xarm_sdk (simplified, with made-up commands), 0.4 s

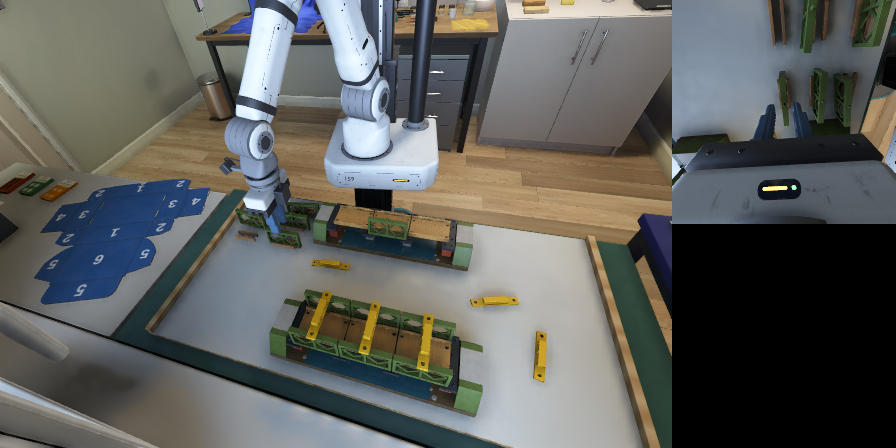R 456 -162 90, 0 0 -100, -99 13 0, 25. Camera 926 112 599, -67 -19 -72, -18 98 -10
arm.set_servo_cartesian([456.2, -162.2, 90.5, 180.0, 0.0, -97.5])
arm.set_gripper_position(190)

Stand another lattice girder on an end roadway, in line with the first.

arm.set_servo_cartesian([455.6, -160.9, 70.3, 179.9, 0.0, -97.6])
